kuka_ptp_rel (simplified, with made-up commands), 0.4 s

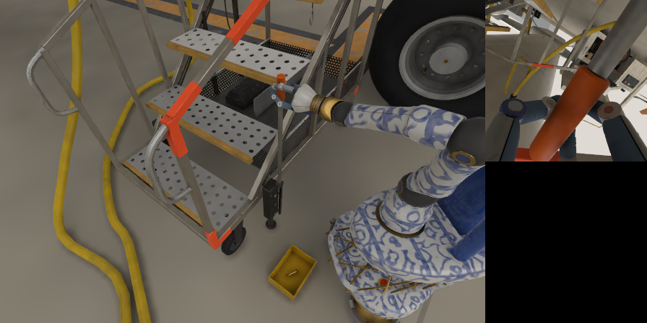R joints -72 24 -123 132 -16 -33 -56, 452 -339 960, 71 -70 1, 70 71 0, 0, tips 0 -9 142, 5 4 145, -4 5 145. Torso joints 199. Camera 592 447 1483, 0 -67 -74, -99 9 -8

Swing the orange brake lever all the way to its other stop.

PTP_REL {A1 9.05, A2 -7.83, A3 -4.45, A4 -0.55, A5 -16.04, A6 -8.67, A7 14.23}
GRIP(32.9)
SET_thumb({thumb_x 0.0, thumb_y -0.9, thumb_z 0.9})
